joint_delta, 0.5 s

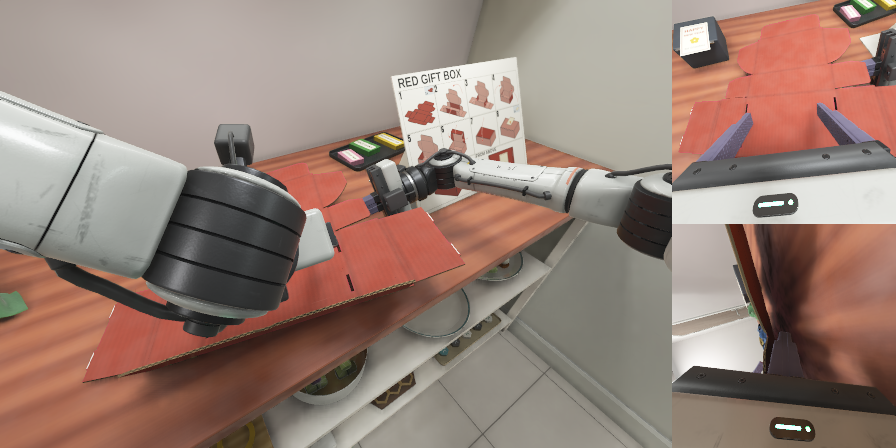R joints 82 47 -98 69 -16 63 -164, 556 -117 42, 2 94 -34, -38 -31 -87, 0. L joints 139 5 -115 123 -98 65 -55, 431 -5 104, 66 -1 -75, 8 -99 9, 120. Torso joints 254. Base. Camera 152 -24 393, 74 -21 -64, -28 -96 0

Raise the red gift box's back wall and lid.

R501500500501500500501501 L442443435523357492546500 B500500500
